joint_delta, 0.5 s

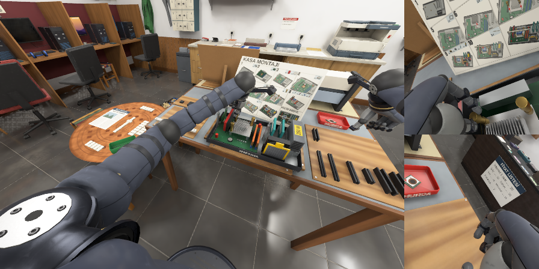R joints 98 24 -95 42 -119 84 -106, 747 -343 921, 0 1 -100, 56 -83 0, 25, tips 17 19 106, 16 75 108, 6 44 74, -10 40 66, -21 39 60. L joints 71 15 -49 74 27 -95 52, 697 124 889, 1 1 -100, -96 -28 -1, 0, tips 6 -38 125, 24 -56 126, 7 -45 69, -10 -41 63, -22 -40 56. Torso joints 545. Base. Camera 124 36 1263, 66 32 -68, 44 -90 0

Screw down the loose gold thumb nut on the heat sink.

R500500500500500500500501t500500500i500501500m500500500r500500499l500500500 L499500500499500501500508t506507500i495491500m500500499r500500499l500500500 B500500500
